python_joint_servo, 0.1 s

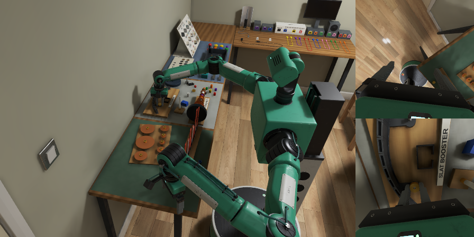R joints 85 51 -94 69 -90 81 109, 693 -457 41, 0 0 -100, -100 2 0, 24. L joints 119 74 -100 106 103 -105 66, 499 456 284, 0 0 -100, 55 -84 0, 110. Torso joints 575. Base. Camera 424 1045 1116, 8 -78 -62, -99 -10 1
right.servo_j([1.481, 0.893, -1.648, 1.200, -1.573, 1.410, 1.901])
right.gripper.move(0.024)
left.servo_j([2.082, 1.296, -1.750, 1.844, 1.790, -1.832, 1.146])
left.gripper.move(0.110)
torso.move(0.575)
base.move(0.000, 0.000, 0.000)

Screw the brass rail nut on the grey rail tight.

right.servo_j([1.481, 0.893, -1.648, 1.200, -1.573, 1.411, 1.908])
right.gripper.move(0.040)
